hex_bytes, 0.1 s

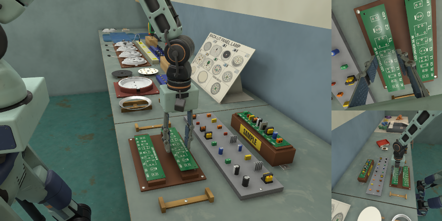R 37 422 627, 0 100 1, -97 1 -25, 49. Base. Camera 467, 0 45 90, 100 0 0

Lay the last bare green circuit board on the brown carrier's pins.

805800815800800800B0C800800800
